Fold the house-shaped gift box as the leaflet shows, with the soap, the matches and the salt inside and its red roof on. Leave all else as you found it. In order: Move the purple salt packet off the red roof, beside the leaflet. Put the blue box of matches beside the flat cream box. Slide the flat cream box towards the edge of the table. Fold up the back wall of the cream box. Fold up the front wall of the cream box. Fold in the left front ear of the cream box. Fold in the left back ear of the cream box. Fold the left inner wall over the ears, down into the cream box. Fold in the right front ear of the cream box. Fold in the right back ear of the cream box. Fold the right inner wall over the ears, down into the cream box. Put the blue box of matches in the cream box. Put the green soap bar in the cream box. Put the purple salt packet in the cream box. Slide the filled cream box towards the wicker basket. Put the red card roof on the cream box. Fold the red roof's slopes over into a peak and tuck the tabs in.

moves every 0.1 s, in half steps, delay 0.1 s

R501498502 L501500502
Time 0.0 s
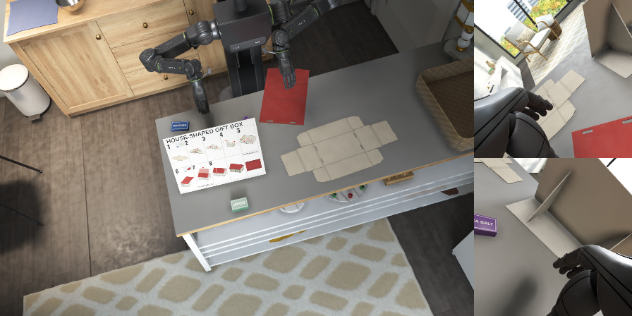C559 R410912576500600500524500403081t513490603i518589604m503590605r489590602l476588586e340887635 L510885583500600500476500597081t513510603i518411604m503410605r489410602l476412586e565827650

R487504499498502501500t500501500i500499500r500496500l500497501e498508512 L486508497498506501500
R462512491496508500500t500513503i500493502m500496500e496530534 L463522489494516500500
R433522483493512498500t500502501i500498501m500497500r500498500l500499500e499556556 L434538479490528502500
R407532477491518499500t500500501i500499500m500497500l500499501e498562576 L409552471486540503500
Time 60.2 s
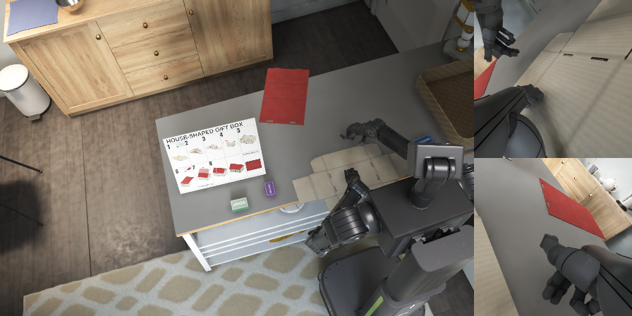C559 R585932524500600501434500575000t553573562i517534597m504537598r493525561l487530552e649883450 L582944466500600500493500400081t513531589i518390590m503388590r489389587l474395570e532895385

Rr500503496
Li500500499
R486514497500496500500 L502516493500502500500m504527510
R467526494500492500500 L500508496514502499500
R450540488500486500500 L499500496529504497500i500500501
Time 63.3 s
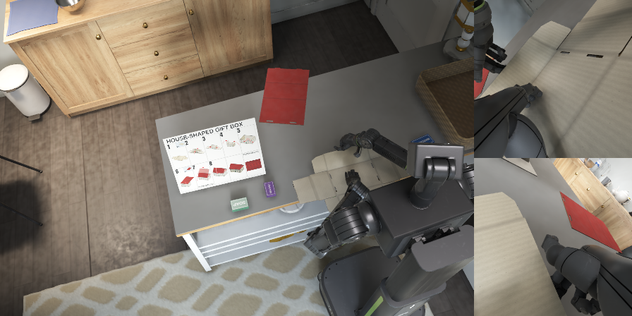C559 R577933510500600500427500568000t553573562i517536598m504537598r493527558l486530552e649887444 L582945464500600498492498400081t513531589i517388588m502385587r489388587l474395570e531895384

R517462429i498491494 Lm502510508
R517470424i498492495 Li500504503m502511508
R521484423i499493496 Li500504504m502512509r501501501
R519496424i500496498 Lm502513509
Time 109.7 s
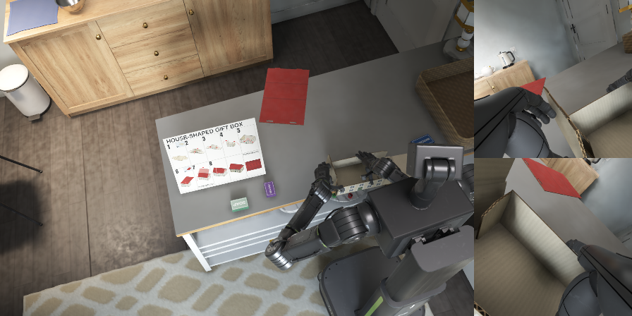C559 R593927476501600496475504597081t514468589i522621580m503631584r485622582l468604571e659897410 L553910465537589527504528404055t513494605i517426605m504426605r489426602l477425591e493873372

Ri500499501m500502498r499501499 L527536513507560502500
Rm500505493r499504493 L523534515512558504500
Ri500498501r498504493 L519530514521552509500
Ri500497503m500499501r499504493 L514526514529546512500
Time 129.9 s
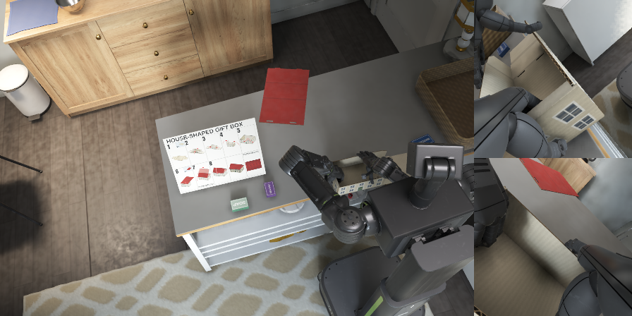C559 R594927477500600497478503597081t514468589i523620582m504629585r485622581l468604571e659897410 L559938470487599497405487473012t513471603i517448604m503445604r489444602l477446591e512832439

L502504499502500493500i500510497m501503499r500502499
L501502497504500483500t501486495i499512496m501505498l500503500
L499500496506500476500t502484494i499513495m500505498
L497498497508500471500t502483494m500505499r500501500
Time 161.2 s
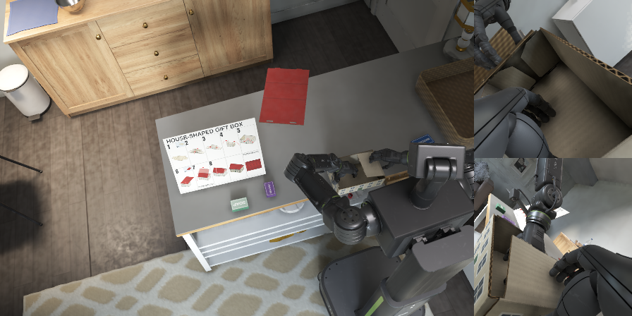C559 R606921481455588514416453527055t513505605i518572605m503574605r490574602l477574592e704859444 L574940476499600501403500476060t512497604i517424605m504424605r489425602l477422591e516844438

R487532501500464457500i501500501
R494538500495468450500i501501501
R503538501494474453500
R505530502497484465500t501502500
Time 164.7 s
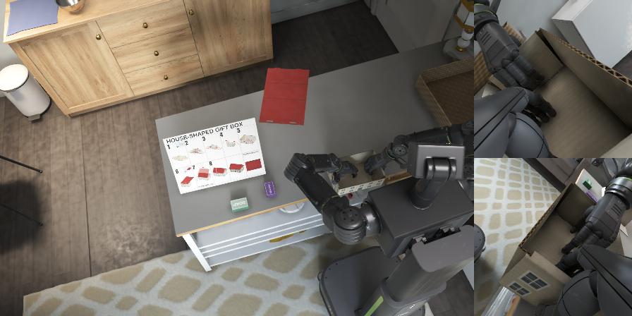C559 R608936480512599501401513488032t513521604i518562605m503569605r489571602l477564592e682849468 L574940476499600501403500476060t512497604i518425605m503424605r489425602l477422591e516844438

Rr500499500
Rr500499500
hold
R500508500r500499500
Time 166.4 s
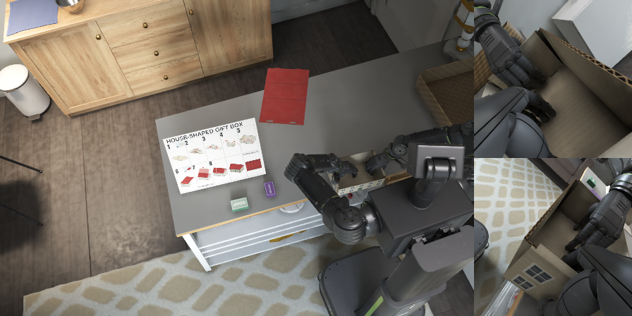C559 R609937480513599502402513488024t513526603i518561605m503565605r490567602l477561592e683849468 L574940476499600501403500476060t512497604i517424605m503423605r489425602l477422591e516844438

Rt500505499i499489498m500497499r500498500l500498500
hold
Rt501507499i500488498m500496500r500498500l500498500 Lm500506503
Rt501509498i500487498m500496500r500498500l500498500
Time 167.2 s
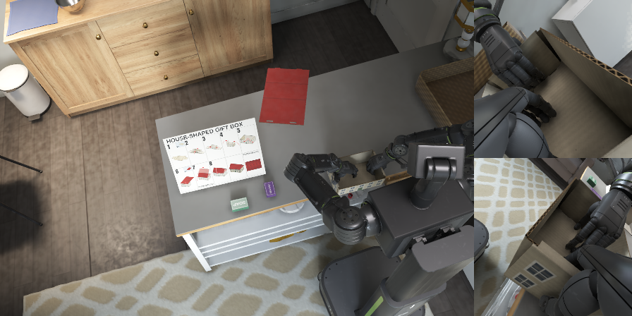C559 R609938480513599502402513488014t513531602i518555605m504559604r490562602l477558592e683849468 L574940476499600501403500476060t512497604i518425605m504424605r489425602l477422591e516844438

Rt501514495i500487497r500497499l500499500
R500504500500500504500t501515495i500488497m500498500
R500502500499500513500t502516493i499488496m500497499r500498500l500499500
R502500499497500520500t502518492i499488495m500496499 Lm500505502
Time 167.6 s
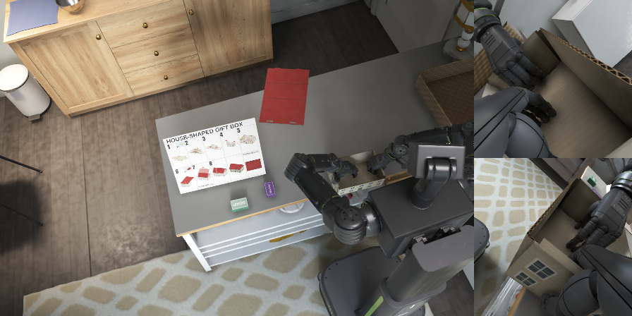C559 R610938480513599502402513488007t513533602i518550604m504555604r490559601l477557592e683849468 L574940476499600501403500476060t512497604i518425605m504425605r489425602l477422591e516844438

R502500499496500527500t502518492i499487495r500498500l500499500
R502498499497500529500t502518492i500486495r500498500l500499500
R503498501497500531500t503520490i500485494m500497499r500498500l500499500 Lm500504502
R503496501498502527500t504522489i499484494m500496499r500498500l500499500
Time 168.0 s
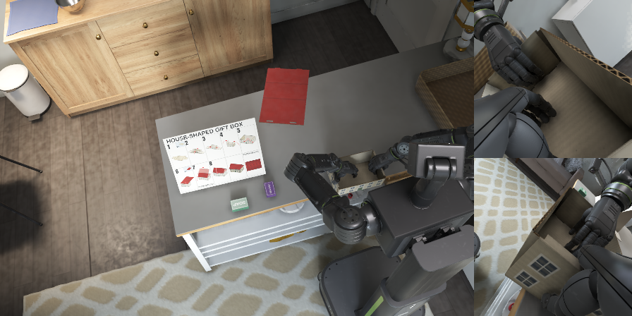C559 R610938480500600500401500487005t512533602i518550605m503553603r490556601l477556592e687851465 L574940476499600501403500476060t512497604i518424605m504425605r489425602l477422591e516844438

R503494501497502520500t504524488r500498500l500499500
R501490502t504525487i499484493m500496499r500498500 Li499500500
R501486504499502509500t504528485i501483492m500496499r500498500l500498500
R501484504499502509500t505529484i501482492m500496499r500497500 Lm500505503
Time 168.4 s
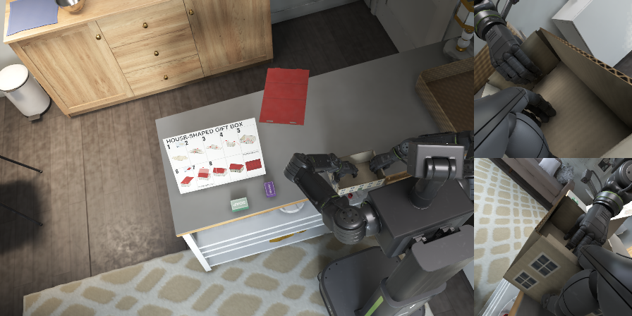C559 R610937480491600498401491487004t512533603i516549605m503551603r490554601l477556592e690854461 L574940476499600501403500476060t512497604i518424605m503424605r489425602l477422591e516844438

R501480502t505530483i500481491m500495498 Li500501500
R501478502499504509500t505531482i499480491m500494498r500497499
R501476502499504509500t505533480i497480490m501493497r500496499l500498500
R501478504t505535479i497479490m501493497 Li500501501
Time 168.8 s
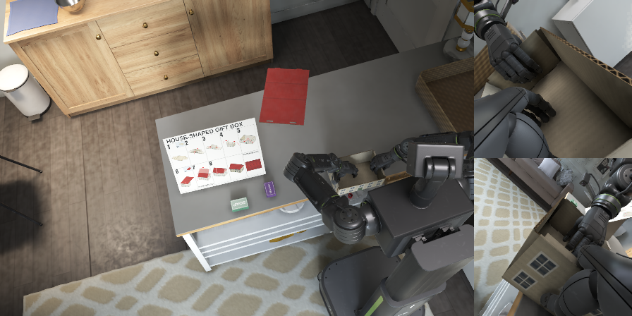C559 R610936480490599498402490486004t513532603i518548605m503550604r490552601l477555592e691854461 L574940476500600501403500476060t512497604i518424605m504423605r489425602l477422591e516843438

Rt506536477i498478489m501492497
Rr500496499
Li500502500
Lm499507503
hold
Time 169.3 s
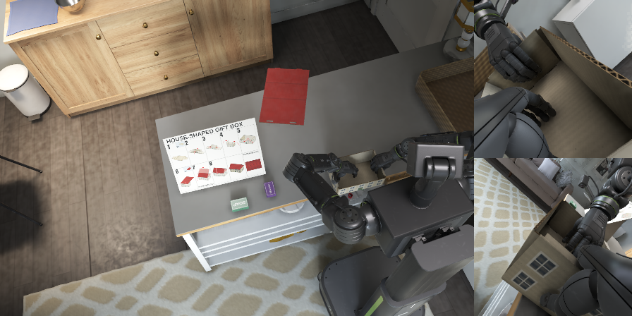C559 R610935480489599498402489486004t513532604i517547605m504549604r489551602l477555592e691853460 L574940476500600501403501476061t512497604i517424605m504423605r489425602l477422591e515843437

hold
R500492504501504504500 Li500502500m499508502
R500498504502504499500
R500502504502506495500
R497506503502506493500e493482516 Li500502500
R496510501501504491500
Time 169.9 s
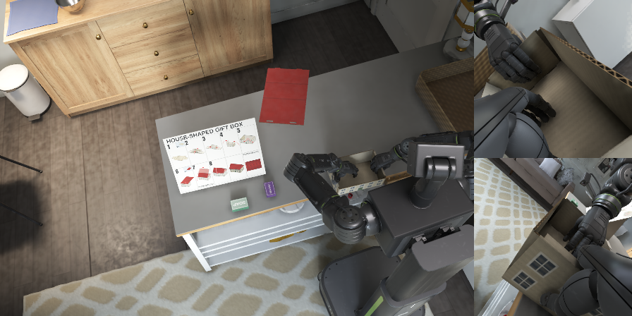C559 R610936480492600499401492486004t513533604i517548606m504550604r489551602l477554592e691853461 L574940476500600501403500476060t512497604i517424605m503423605r489425602l477422591e515844437

R494512502503504490500r501495498l500498500 Lm499508502
R494516502502502488500
R494520502502502488500 Li501501500m500509502
R496520501
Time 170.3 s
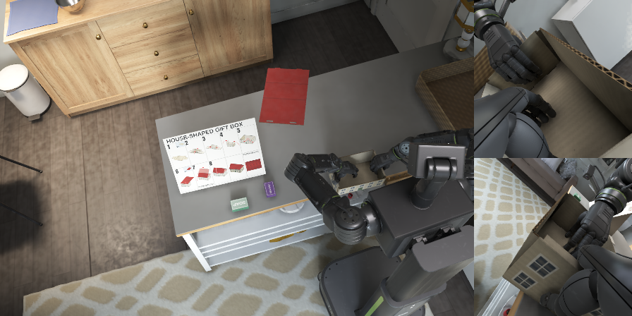C559 R610937480497600500401497487003t513533604i517548605m504549604r490551601l477553592e688851464 L574940476499600501403500476060t512497604i517425605m502423605r489425602l477422591e516844438

Rr500497499l500498500
hold
R499518503499500496500 Lm501509502
Rl500497499 Lm502509502
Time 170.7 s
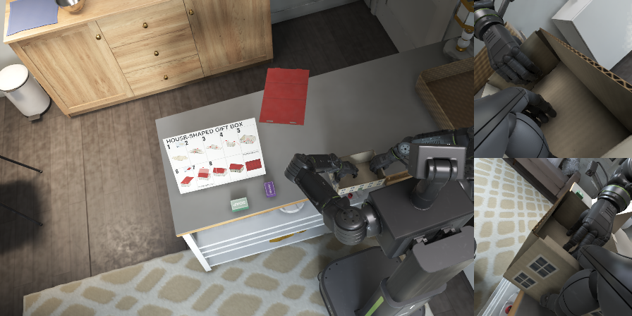C559 R610937480499600501401499488003t513532604i517547605m504549603r490551601l477552592e687851464 L574940476499600501403500476060t512497604i518425605m502423605r489425602l477422591e516844438

Li501500500
hold
Rt504529484i499483492m500495498r500498500l500499500 Li500499500m502510502
R498520501t501511496i500494498m500498499r500499500
Rt500499500i500501500m500501500r500501500l500501500
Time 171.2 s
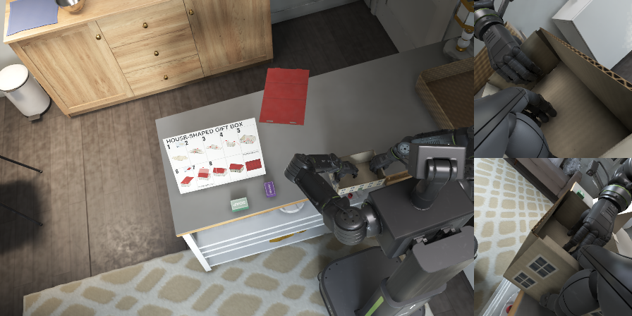C559 R610937480500600500401500487004t513532604i518547605m504549603r489551601l477551592e687851465 L574940476499600501403500476060t512497604i518425605m503423605r489425602l477422591e516844438

R500520500t500499500i499502500l500502500 Li499500500
R500518500t500499500i499502500m500502501r500502500l500503500 Lm501511502
Rt500499499i499502500m500503500r500503500l500503500
R502514499t500494500i500506500m500506501r500506500l500505500
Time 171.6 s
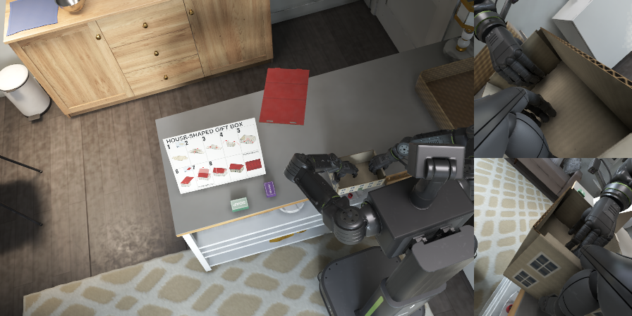C559 R610939480500600501401500487008t513529604i518549605m504550603r489552601l477553592e687852465 L574940476500600501403500476060t512497604i518425605m504423605r489425602l477422591e516844438

R502516499t500487500i500511500m500512501r500511501l500510500
Rt500485500i500514500m499515501r500512501l500512500 Lm501512502
R502520499t500490500m499510501r500510501
R502524499m499504500r500504500
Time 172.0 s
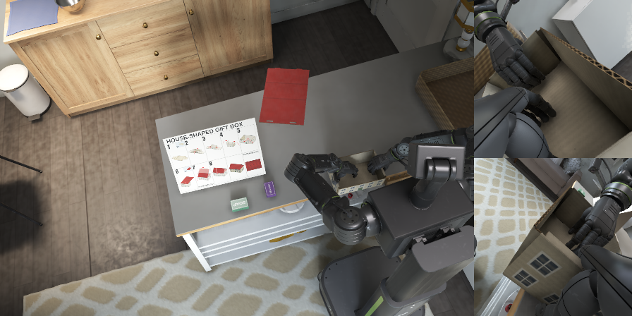C559 R609939481499600502401500487035t513516604i517562605m504565605r489564602l476565592e687852465 L574940476499600501403500476060t512497604i517425605m503423605r489425602l477422591e516844438

R504528499m500499500
R504530499m500499500r500499500 Lm501513501
R504534499
R504536499
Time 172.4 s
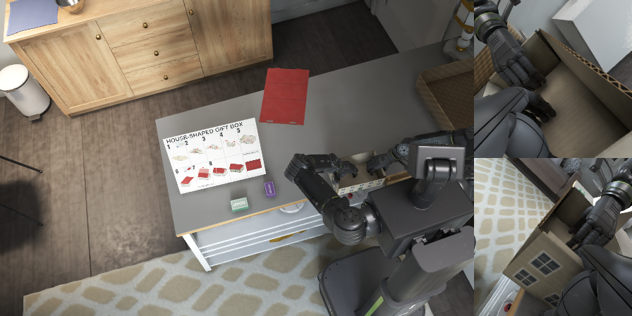C559 R609939481499600503401500487040t513513604i517565605m503566605r489567602l476567592e686852465 L574940476499600501403500476060t512497604i517425605m503423606r489425602l477422591e516844438

Lm502514501
hold
hold
hold
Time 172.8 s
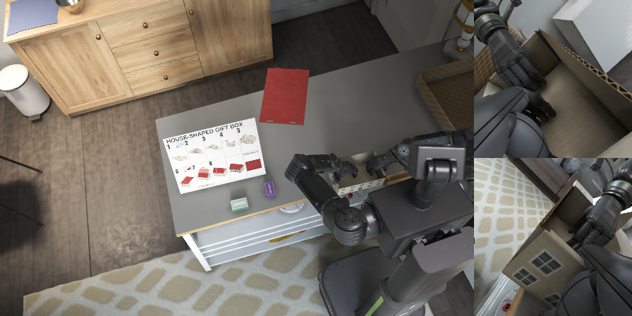C559 R609940481499600504401499487040t513513604i517565605m503566605r489566602l475567592e686853465 L574940476499600502403500476060t512497604i517425605m503423605r489425602l477422591e516844438

R507516495t500494500i500506500m500506500r500506500l501506500 L499514496496502506500t500505500i500495500m503509501r500494500l500496498
R505498496t500489500i500511500m500511500r500511500l502510499e505482507 L504506494495504504500t500509500i500491500m503504502r500491500l500493497
R505482496t500484500i500516500m500516500r500515500l502513497 L510498494m503503502
R502462495t500485500m500514500r500514500l501511496 L516492496496504501500m503501502
R500430496494502502500i500509500l500508497 L516488502498504501500m502498501e506480509
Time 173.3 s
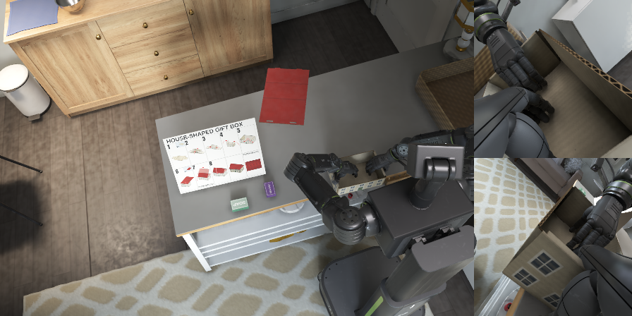C559 R609939481500600502401500487061t513503604i517577606m503576605r489577603l476577591e686851465 L574940476499600501403500476072t512505604i517416605m504424606r489417602l477417589e516843438

R502402493496504506500t500496500 L514486509m501495500e504488505
R503390497497504510500 L513484521500504500500m499493499e503498501
R506396500497506510500 L510488530499504498500m498493498e504508499
R522422511499514509500 L504494537e506516498
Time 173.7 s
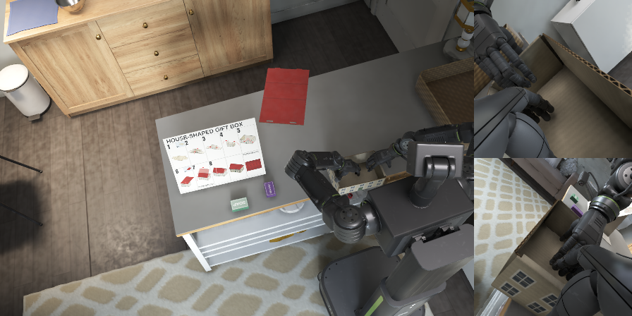C559 R610927481498600500401498489080t513493604i517586605m503585605r489585602l476585587e692844465 L577938477499600500402499478075t512506604i518416605m505421607r489416602l477416588e517842439

R540446525501528508500 L499496541e508516499
R572472545504548509500 L495500543
R600486562506564510500 L492500544502500499500
R622496574507574512500 L492502544
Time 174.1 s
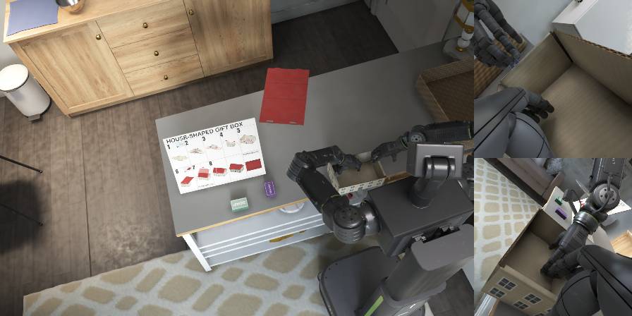C559 R614916484493600501400493500080t513493604i517585605m503585605r489585602l476585587e700838461 L577936483500600499402500479078t512506604i517416605m504416605r489416602l477416588e519845438

R632500579507580512500 L490500540
R636502582507582512500 L490486517
R634502583509584512500 L487470488500496500500
R634502583509584512500 L483446472502492499500
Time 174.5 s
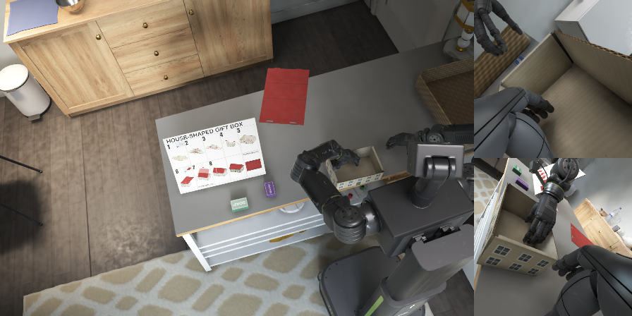C559 R633915496489599508409487539080t513493604i517585605m503585605r489585602l476585587e710835451 L576936489500600500402500480078t512506604i517416605m504416605r489416602l477416588e521848439

R633502581509582512500 L478426466501488497500
R633502581509582512500 L470410469502486495500
R628506578509580512500 L463406472502484493500
R604516566505566507500 L447420474502478493500
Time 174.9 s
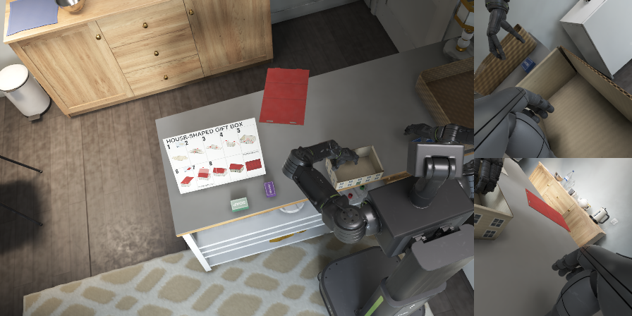C559 R653915509488598516434480573080t513493604i517585605m503585605r489585602l476585587e716837441 L573926486501600501403501475078t512506604i517416605m504416605r489416602l477416588e513837438

R576530550496550501500 L428444470502472495500
R545550532487530494500 L401468466504464494500
R522562517481516490500 L378486462505458496500
R507552506483506490500 L362496460507454495500
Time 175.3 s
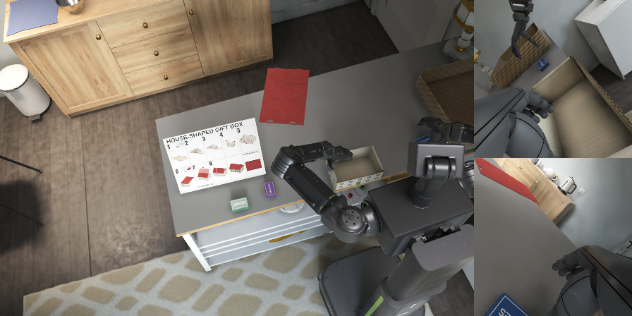C559 R667920519491598517460481589080t513493604i517585605m503585605r489585602l476585587e715842440 L562915481504600504409505460078t512506604i517416605m504416605r489416602l477416588e499824430

L354500457507452495500
R499514498 L353502455507450495500
L353502455507450495500
L353502455507450495500
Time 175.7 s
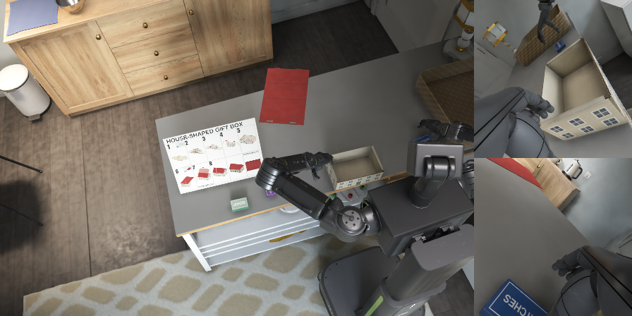C559 R668925519495599511461488591080t513493604i517585605m503585605r489585602l476585587e713843442 L543915476505600508420508441078t512506604i517416605m504416605r489416602l477416588e489822419

L353504455507450495500
L351504456507450495500
L351504456507450495500
L352502458507450495500
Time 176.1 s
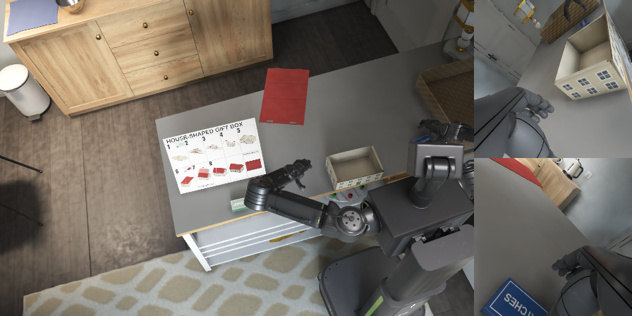C559 R668925519495599511460488591080t513493604i517585605m503585605r489585602l476585587e713843442 L521915469505599513438513423078t512506604i517416605m504416605r489416602l477416588e478823401

L352502458507450497500
L352504458507450497500
L352506458507450497500
L351506456507450497500
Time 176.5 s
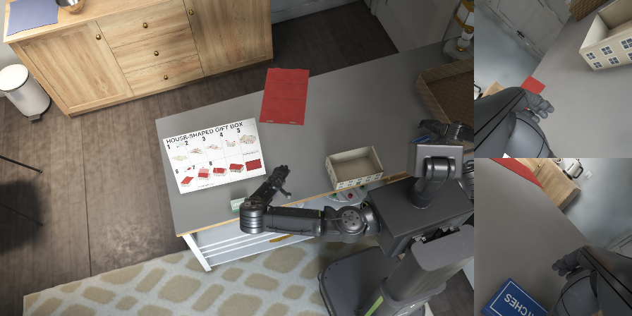C559 R668925519495599511460488591080t513493604i517585605m503585605r489585602l476585587e713843442 L499914463503598517460517410078t512506604i517416605m504416605r489416602l477416588e474826383

L351506456507448497500
L349504455507448497500
L349504455507448497500
L351508456509450496500
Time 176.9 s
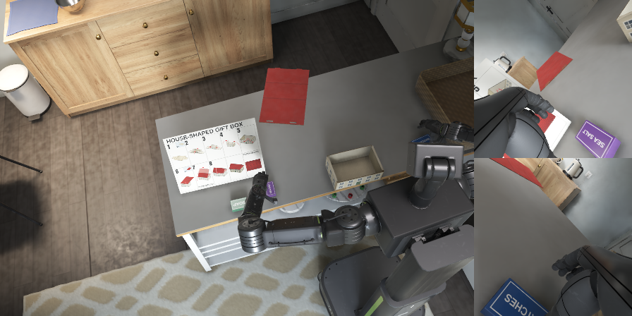C559 R668925519495599511460488591080t513493604i517585605m503585605r489585602l476585587e713843442 L477914457500598521486521403078t512506604i517416605m504416605r489416602l477416588e474830369

L358512457507452497500
L385524464501462497500
L417536475492472497500
L454552486483484496500
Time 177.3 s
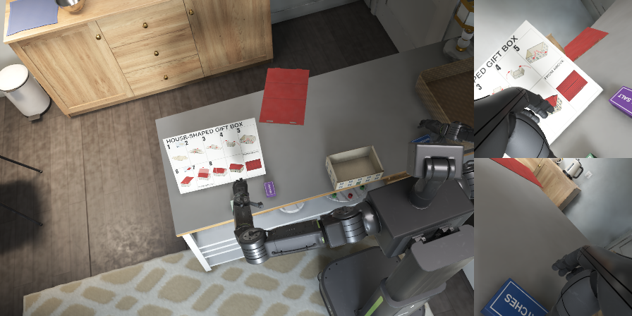C559 R667925519495599511460488591080t513493604i517585605m503585605r489585602l476585587e713843443 L454916451497597523512524404078t512506604i517416605m504416605r489416602l477416588e475835363

L476562494478492498500
L490550496480498499500
L492532497
hold
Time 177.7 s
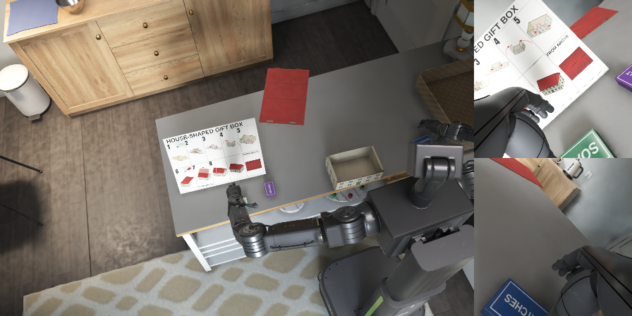C559 R667925519495599511460488591080t513493604i517585605m503585605r489585602l476585587e713843443 L450923450498599514517514403078t512506604i517416605m504416605r489416602l477416588e474835370

L499508496498500501500
L499506496
hold
hold
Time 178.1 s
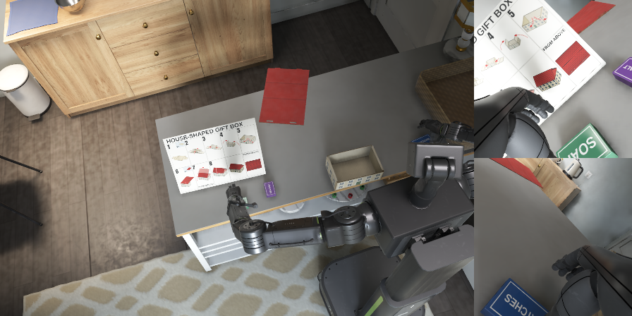C559 R667925519495599511460488591080t513493604i517585605m503585605r489585602l476585587e713843442 L450924449498599512517512402078t512506604i517416605m504416605r489416602l477416588e474835371

hold
R500500496 L499506496
L496506495
hold
L496506495
hold
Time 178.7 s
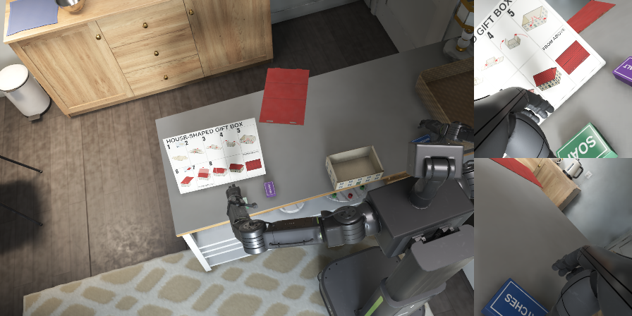C559 R668925519495599511460488591080t513493604i517585605m503585605r489585602l476585587e713843442 L450924449498599512518512402078t512506604i517416605m504416605r489416602l477416588e474835371

hold
hold
R500526496490502497500 L502530499490498497500
R500548494483502494500 L504552500483498496500
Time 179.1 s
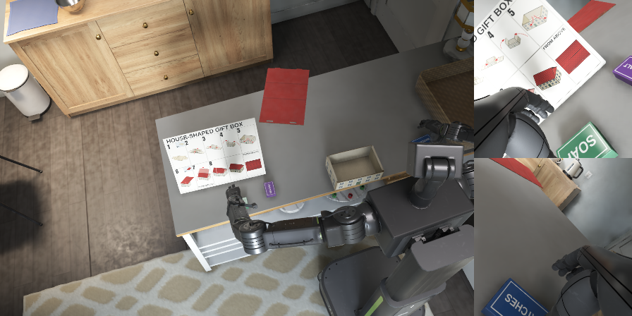C559 R668925519495599511460488591080t513493604i517585605m503585605r489585602l476585587e713843442 L450925449498599512518512402078t512506604i517416605m504416605r489416602l477416588e474835371

R500566494480502493500 L503568501479498495500
R500570496482502492500 L501572502482498498500
R500564496 L498566501487498499500
R500556496 L499558498
